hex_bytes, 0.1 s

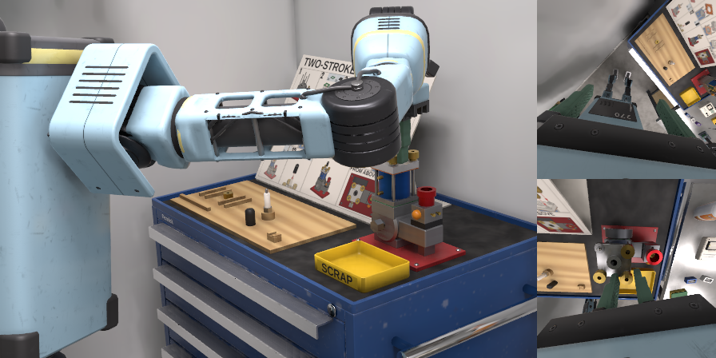R 186 383 1360, 0 100 0, 75 0 -66, 26. L -305 80 1588, 0 100 0, 93 0 -38, 110. Base. Camera 558, -2 29 96, 100 6 0

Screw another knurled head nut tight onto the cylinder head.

8008008008008007F7EB4800800800800800800000800800800
